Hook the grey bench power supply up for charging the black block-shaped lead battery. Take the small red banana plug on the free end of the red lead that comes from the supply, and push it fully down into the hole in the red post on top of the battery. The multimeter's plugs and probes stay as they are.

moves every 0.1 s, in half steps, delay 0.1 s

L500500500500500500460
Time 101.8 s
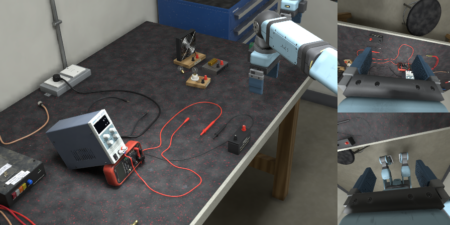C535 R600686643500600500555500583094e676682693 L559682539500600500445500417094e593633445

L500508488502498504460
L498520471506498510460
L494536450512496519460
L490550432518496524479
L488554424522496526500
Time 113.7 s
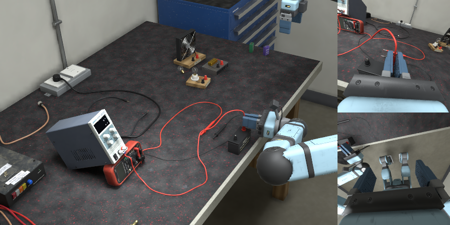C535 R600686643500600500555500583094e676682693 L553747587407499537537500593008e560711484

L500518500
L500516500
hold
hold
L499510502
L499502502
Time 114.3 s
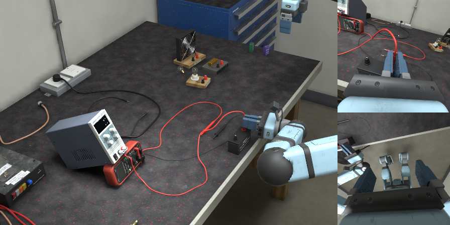C535 R601686643500600500555500583094e676682693 L553748587407498536536500593008e560712484

L500500500
L500496500
hold
hold
hold
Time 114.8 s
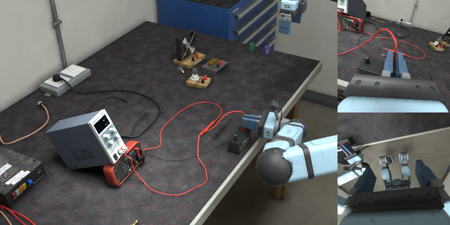C535 R600687643500600500555500583094e676682693 L553748587407500537537500593008e560712484

L500502500
L500506500502500501528
hold
L500504500
hold
L503498499
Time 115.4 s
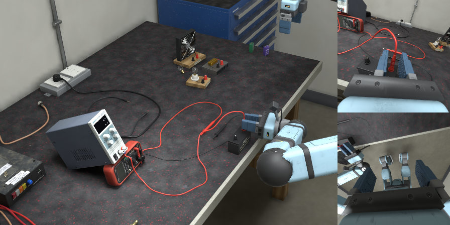C535 R600686643500600500555500583094e676682693 L553749587407500537537500593036e560713484

L517494494
L533490487e498494499
L551476479e498490499
L566458473
L569446472
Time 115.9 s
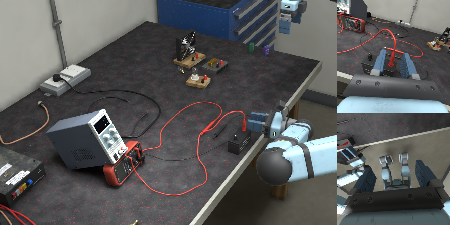C535 R600686643500600500555500583094e676682693 L560746584407500537537500593036e560711484

L560440475
L545446482
L530460487
L516480496
L505494499
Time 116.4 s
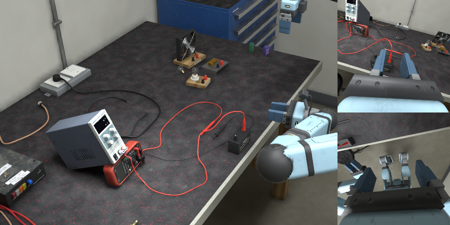C535 R600686643500600500555500583094e676682693 L574732578407500537537500593036e559708483

hold
hold
hold
hold
hold
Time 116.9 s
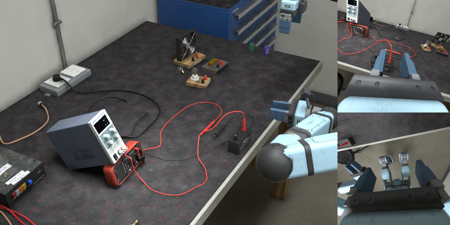C535 R600686643500600500555500583094e676682693 L575731578407500537537500593036e559708484

hold
hold
hold
hold
hold
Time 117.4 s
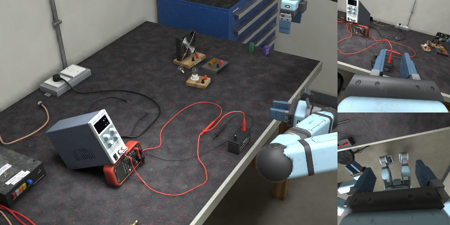C535 R600686643500600500555500583094e676682693 L575731578407500537537500593036e559708484

done
